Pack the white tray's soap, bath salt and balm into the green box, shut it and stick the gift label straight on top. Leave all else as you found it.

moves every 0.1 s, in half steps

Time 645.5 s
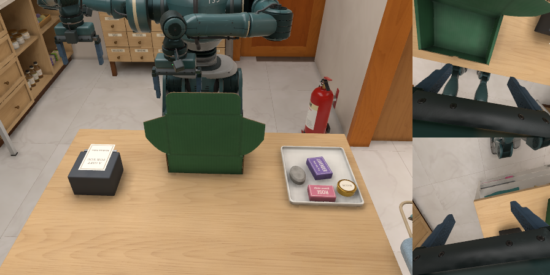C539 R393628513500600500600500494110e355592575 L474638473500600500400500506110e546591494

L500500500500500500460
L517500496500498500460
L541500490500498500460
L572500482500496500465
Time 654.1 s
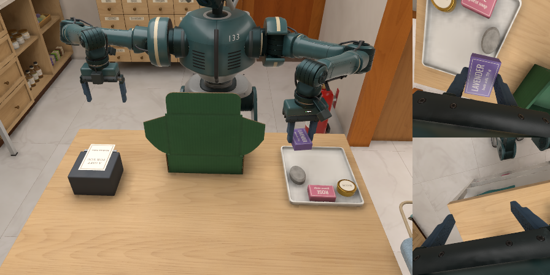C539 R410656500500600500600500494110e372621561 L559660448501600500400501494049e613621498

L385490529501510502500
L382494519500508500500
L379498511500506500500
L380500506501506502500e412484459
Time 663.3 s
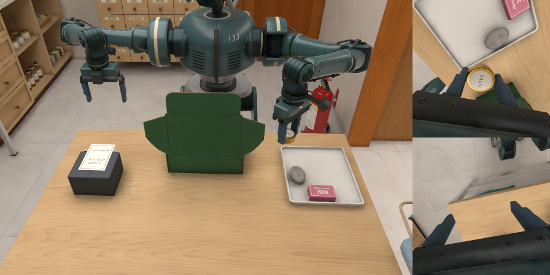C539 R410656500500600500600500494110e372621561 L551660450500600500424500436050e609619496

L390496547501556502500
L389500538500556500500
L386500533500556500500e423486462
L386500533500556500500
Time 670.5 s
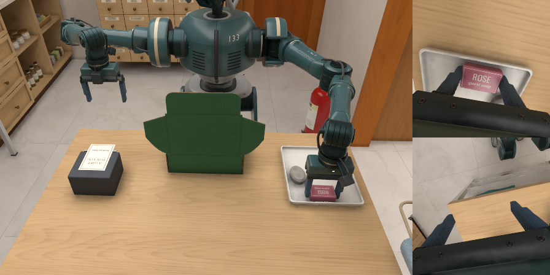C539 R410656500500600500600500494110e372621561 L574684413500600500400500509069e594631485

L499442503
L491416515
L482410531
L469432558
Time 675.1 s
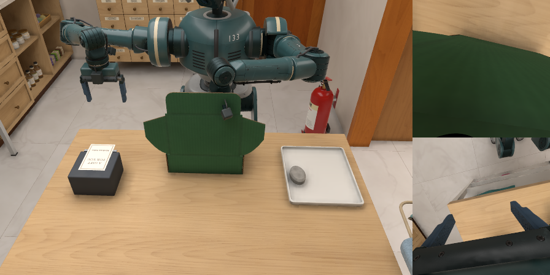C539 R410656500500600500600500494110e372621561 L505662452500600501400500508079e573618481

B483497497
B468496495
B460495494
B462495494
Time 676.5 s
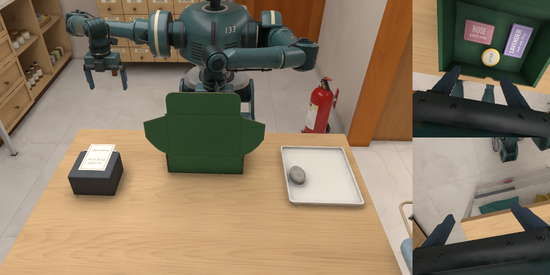C539 R408656520500600500600500492110e370621583 L501662471500600500400500510079e570618498

R499500498500506496500
R498502497500510493500
R498502497501512490500
R497502495501516487500e499512506
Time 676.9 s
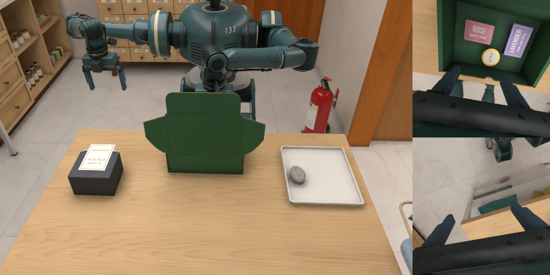C539 R407656520507600500598493484110e370623583 L501662471500600500400500510079e570618498

R498502494502518484500
R499502491502520482500
R500504488503524479500
R501504487502526477500
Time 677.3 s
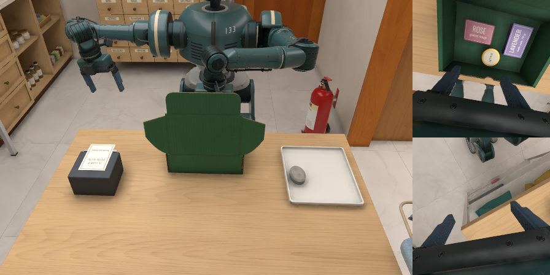C539 R407657517522598499592479467110e369628584 L501662471500600500400500510079e570618498

R502504484504526476500
R507502481506526472500e500526496 Le500498500
R509502477508526471500e498534489
R514502470508526469500e500540481
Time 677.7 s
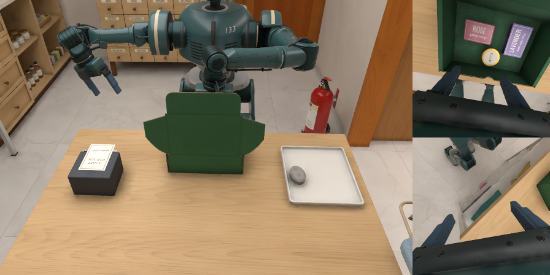C539 R408658513541591497578463449110e369634583 L501662471500600500400500510079e570618498

R517502468510526467500e503536475
R520498465513524468500e503530472
R523496462514522470500e504526466
R527492457515520471500e507528462
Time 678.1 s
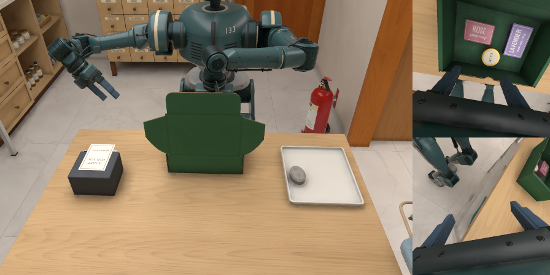C539 R413657505561579497557453432110e370641577 L501662471500600500400500510079e570618498

R531490456518518472500e508522457
R535486454520516473500e509512451
R535482451520514475500e511508447
R538478449522514479500e513500446
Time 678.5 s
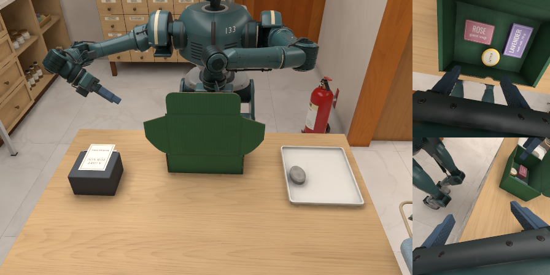C539 R420653494576565500539455419110e372645566 L501662471500600500400500510079e570618498

R540476451521512481500e513488446
R541472452522512486500e515482445
R541468452524512489500e517478446
R539466453523510492500e519470448
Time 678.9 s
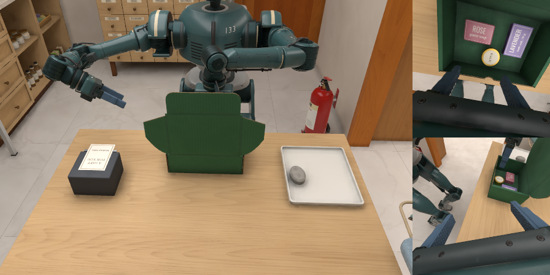C539 R429647483582557504527468409110e376642553 L501662471500600500400500510079e570618498

R536466456521510496500e519464452
R532464458519512500500e520460454
R532460461517514501500e520456461 Le500498500
R527460464517514504500e520452465 Le500498500
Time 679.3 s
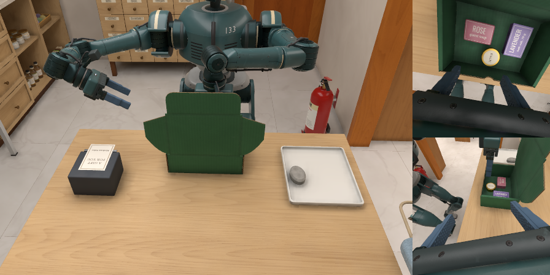C539 R436638474583555505518482403110e380633543 L501662471500600500400500510079e570618498

R520460465517514504500e521450470
R517460468515514505500e521450477
R515460471512516507500e520448483
R511460474510516508500e518454488
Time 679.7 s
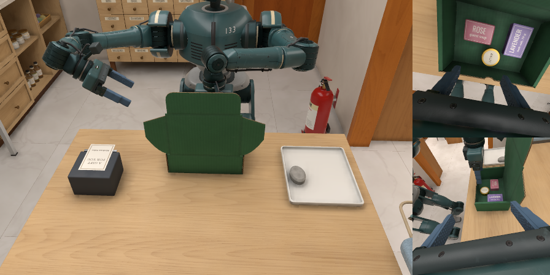C539 R440629467581558502508493401110e385621537 L501662471500600500400500510079e570618498

R508462478507516507500e515458490
R504464481507514507500e516458495
R504468483506512506500e517460494
R502472484503512505500e513468499
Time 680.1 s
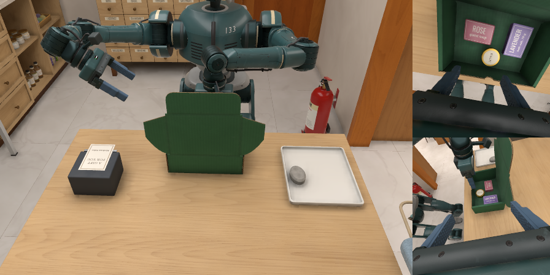C539 R441622463578562498498499400110e389612535 L501662471500600500400500510079e570618498

R500474488502512503500e508474502
R499478491502508503500e508480502
R498484494502506503500e507484500
R500492496501504502500e504490500
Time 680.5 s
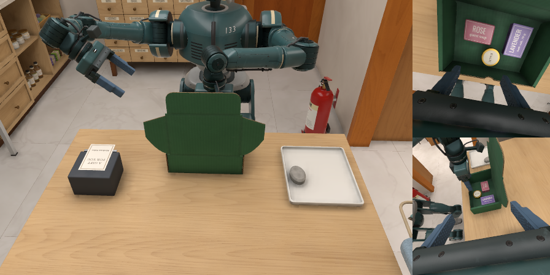C539 R441617462576564494492500400110e391607535 L501662471500600500400500510079e570618498

hold
hold
R503500498500500500460 L503496498500498500460
R520498483498500501460 L521486489504486502460
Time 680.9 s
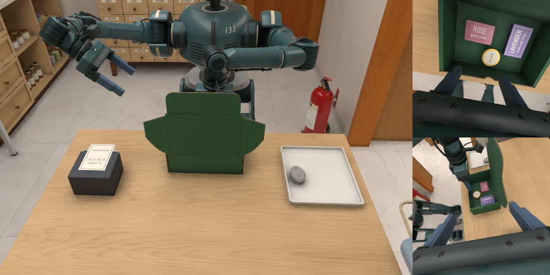C539 R442617461576564494492500400100e391607535 L502661471500600501400500508070e570618498

R540496462498500501460 L544472479507472507460
R555496448497500499460 L567458467512458511460
R561494444496500500460 L581446460516448514468
R563494443496500500460 L586440456516444514500
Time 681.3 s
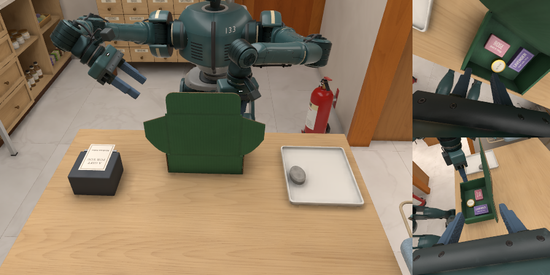C539 R454616449576564492492498400064e402605526 L517651463489599509404492474034e580616500

R563494443496500500460 L589440454516442514500
R551494450496502500464 L589440454519442514500
R539496461 L584442453519444514500
R522496479 L566450451516442514500
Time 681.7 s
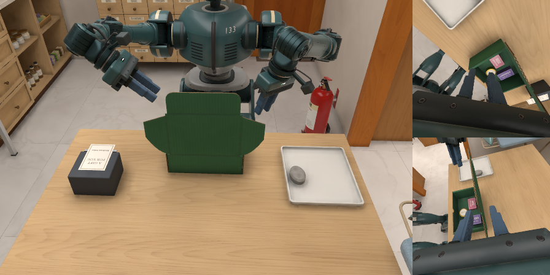C539 R464615440576564491491496400028e418605516 L536638452473595514426489434024e588613503

L544464450516442514500
L516480454516442514500
L495490458515442512500
L486498459515444512500
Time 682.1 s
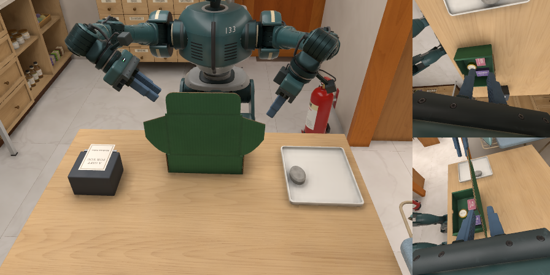C539 R464615439576564490491495400024e420605515 L538634442458590510464493407024e585612503

L483500459515448512500
L484502465511460510500
L489502476507472507500
R500500500 L495500489505484504500
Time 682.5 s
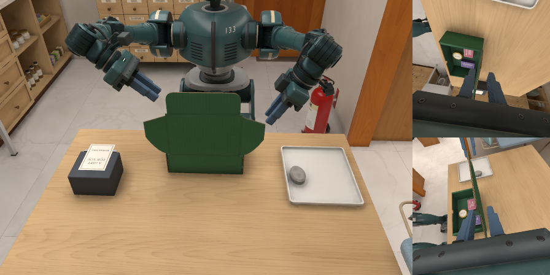C539 R464615439576564490491495401024e420605515 L536634436450587505491500400024e581613501

hold
hold
hold
R517506504503498501496 L491522501500500500496
R530514507507498500500 L482544502502500499500
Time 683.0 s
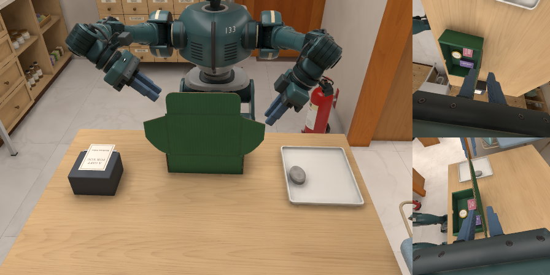C539 R465615440576564491492496400020e420605515 L535636436450587504492500400020e582614501

R537522502509498499496 L478550502503500501496
R535528499508500497500 L478540502
R531526499504500500496 L487522501500500500496
R523520499 L496508500
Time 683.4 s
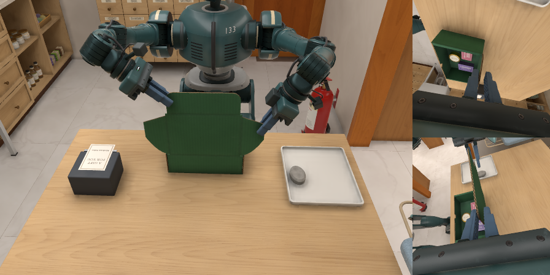C539 R473621440576564495492502400012e422607514 L531644436450587506492502400012e583619501

R513512501
R503504501
hold
R500498500500500500497 L500498500500500500497
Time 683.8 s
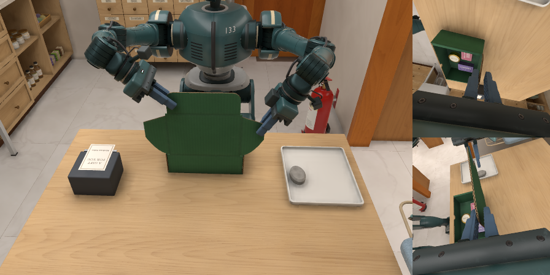C539 R475622440576564495492502400012e421608514 L530644436450587505492502400012e583619501

hold
R500500500500500500497 L500500500500500500497
hold
L500500500500500500497
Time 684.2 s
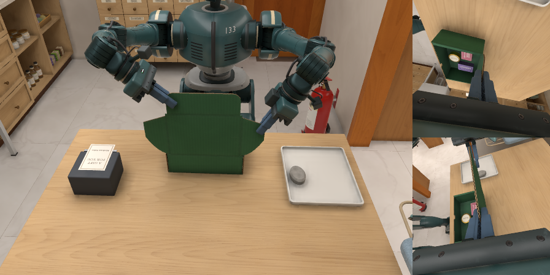C539 R475622440576565495492502400003e422608514 L530644436450587506492502400003e583618501

hold
R500500500500500500497
L500500500500498500506
hold
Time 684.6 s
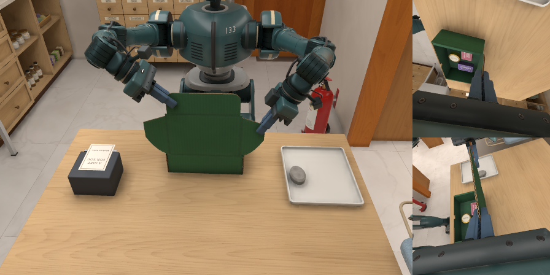C539 R475622440576565495492502400002e422608514 L530644436450587505492501400002e584619501

R500500500500500500506
hold
hold
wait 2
L501500497
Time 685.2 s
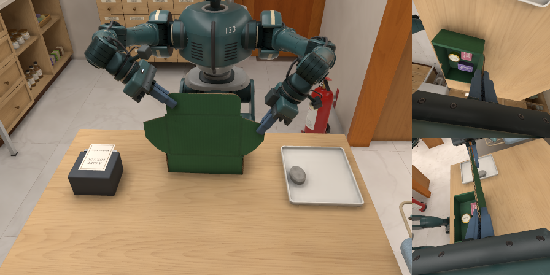C539 R475622440576565495492502400003e422608514 L530644436450587505492501400003e584619501

hold
hold
L502500499500500500500
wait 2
R500502504484500501500e461490518
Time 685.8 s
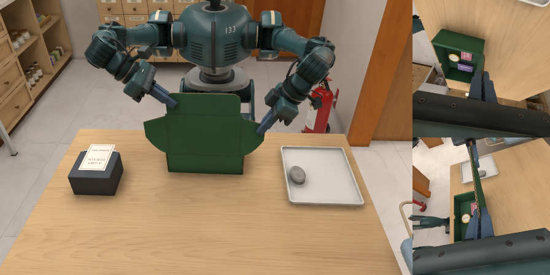C539 R475622440576564495492502400003e422608514 L530644436450587505492502400003e583618501

R501502509468500502500
R499504513452500503500
R500506514441498505500
R499510517434498505500
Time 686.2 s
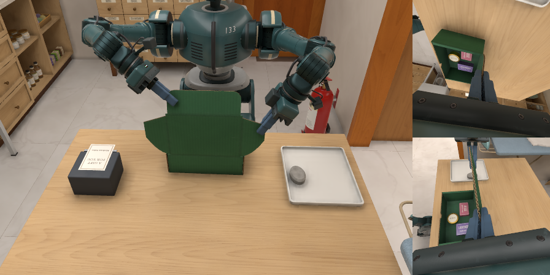C539 R475622442574561473492469405003e404606523 L531644436450587505492501400003e583618501

R499512517429498505500
R501514516429498505500
R500516514429498505500e448522545
R501518513429498505500e458522539
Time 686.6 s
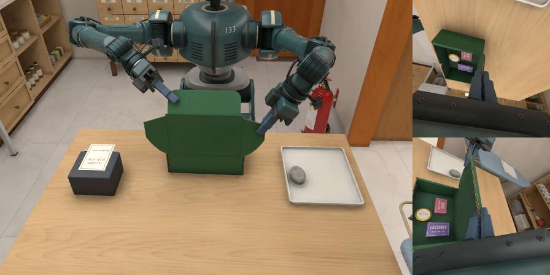C539 R475624446572542445494424435003e390611535 L531644436450587505492501400003e583618501

R500518512432498506500e469524529
R501516509441498505500e481510522
R502514506453496504500e499484513
R502512506460496504500e510462505
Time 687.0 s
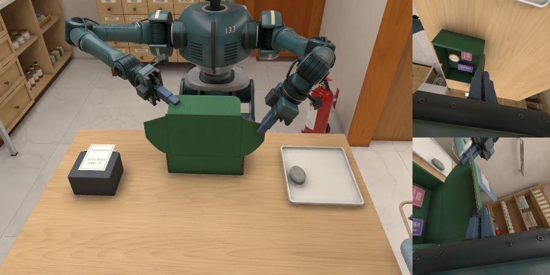C539 R475628447571516432497403474003e386611540 L531644436450587505492501400003e583618501

R502514506453498504500e512474497
R502518503441498505500e505516485
R501518502434500505500e501548476
R501518497434500505500 L498500501
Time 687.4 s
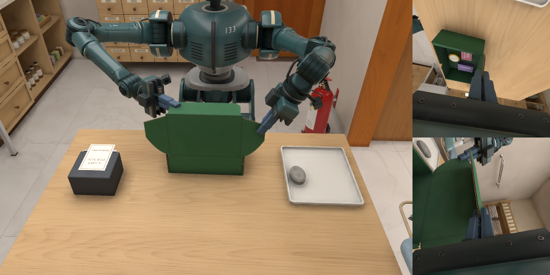C539 R475631448571489431501401517003e387613537 L531644436450587505492501400003e583618501

R501514497444500505500
R502510499459500503500
R503502501484500501500
R501496502512500500500
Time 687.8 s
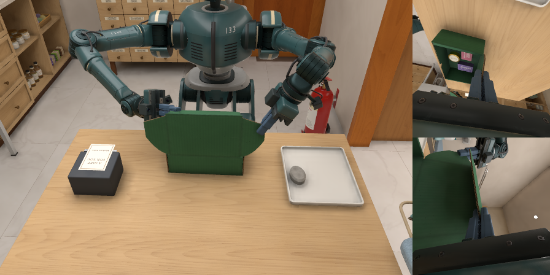C539 R475634447571471436504411545003e389620532 L531644436450587505492501400003e583618501

R501490502534500497500
R501484502550498496500e482478528
R499482503557498496500
R499484503557500496500
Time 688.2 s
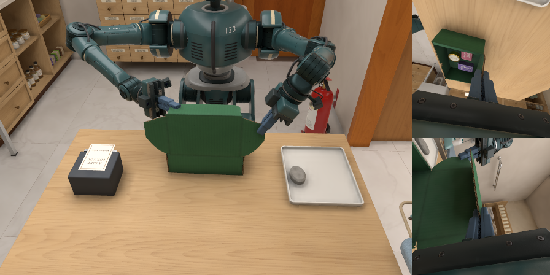C539 R475631448571493430501401511003e386615538 L530644436450586505492501400003e583618501

R501486502550500496500
R501490502537500498500
R500494500521500499512
hold
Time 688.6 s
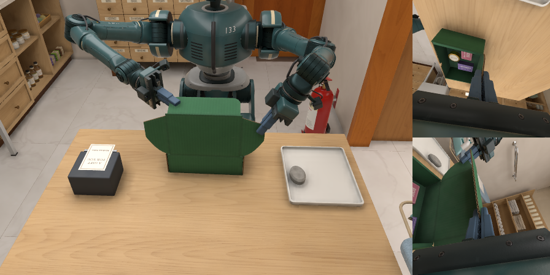C539 R475628448571512431499402481006e386610540 L530644436450586505492501400003e583619501

hold
R500500500500500500500
R492496510504500500513
R476490525512500500500
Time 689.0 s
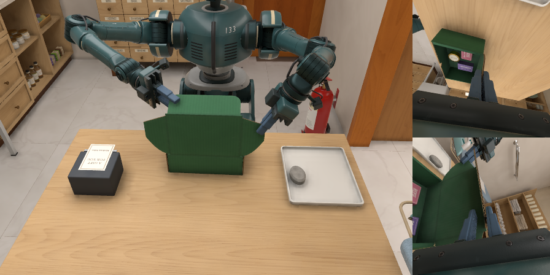C539 R475628449571513431498402480024e385610541 L530644436450586505492501400003e583619501

R457486530522502500500
R446490520535504503496
R449496506547506506500
R456502490552508507500
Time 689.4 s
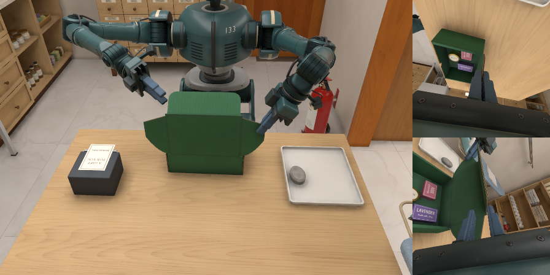C539 R464626453569531435499410456024e380612548 L530644436450586505492501400003e583619501

R458506479556510509500
R459506477557510511500e534458471
R462508477555510512500
R464510478554512510500
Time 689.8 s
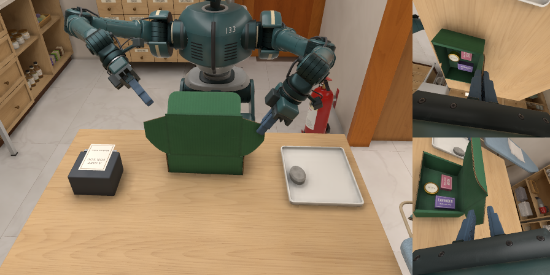C539 R455627449562561450500437422024e387604542 L530644436450586505492501400003e583619501

R473512480554512510500
R481514481555510512500
R487514484554510510500
R490516485551510510500
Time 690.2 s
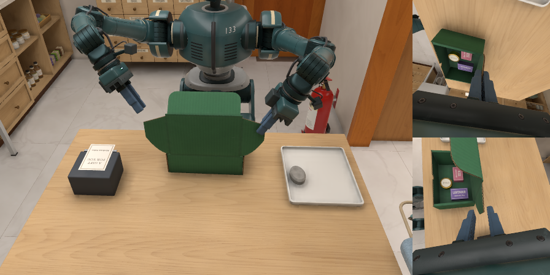C539 R451630445554581476496474403024e402600529 L530644436450586505492501400003e583619501

R493514485543508508500
R498510489532506505500
R498504494519504504500
hold
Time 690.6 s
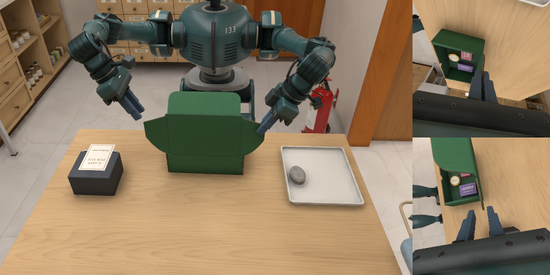C539 R450632443550586496493499400024e417602518 L530644436450586505492502400003e583619501

hold
hold
R512522497503502501496
R525542494507504500500
